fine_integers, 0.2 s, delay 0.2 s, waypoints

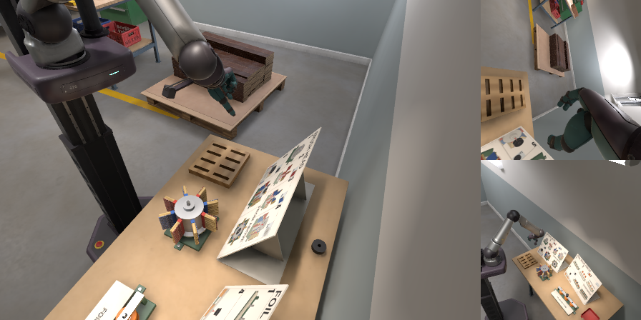R 467 259 1194, 28 40 -88, -82 57 0, 60, tips 15 10 124, 24 84 126, 6 84 125, -10 40 66, -21 39 60. Base. Camera 924 -215 1625, -46 54 -71, 74 67 3
46657,25881,119399,-12325,23761,3240,5964,1504,957,12445,2387,8404,12557,624,8438,12517,-980,4016,6637,-2145,3906,5990,0,0,0

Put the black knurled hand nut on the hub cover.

46603,25853,119433,-12336,23739,3261,5983,1514,925,12446,2387,8423,12558,625,8443,12512,-993,4014,6586,-2092,3897,5941,4429,-464,1
